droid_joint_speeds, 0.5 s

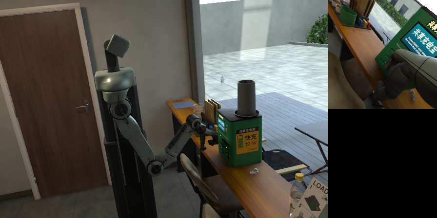R joints -95 14 122 13 -100 -16, -25 508 97, 0 3 -100, -45 89 3, 30, tips 22 22 129, 22 90 131, 8 52 90, -13 48 80. Torso joints 672. Base. Camera 1447 12 881, -94 15 -31, 19 98 -11

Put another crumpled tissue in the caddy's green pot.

[0.00, 0.00, 0.00, 0.00, 0.00, 0.00, 0.74, 0.000, 0.000, 0.000, 0.000, 0.000, 0.000, 0.000, 0.000, 0.000, 0.000, 0.000, 0.000, 0.000, 0.246, 0.000, 0.005]
